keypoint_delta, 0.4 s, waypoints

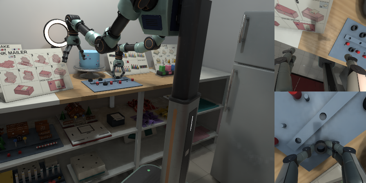R -136 438 1650, -2 100 0, -99 -2 12, 25, tips 0 -21 146, 12 20 147, -12 21 147. L -392 246 1311, 0 100 0, 61 0 79, 126, tips 0 75 145, 12 -74 147, -12 -74 147. Base. Camera 466, 2 32 95, 100 -6 0

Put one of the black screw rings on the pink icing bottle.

R524463514484501502516501499t500523490i500482493m500483494 L500500500 B500500500
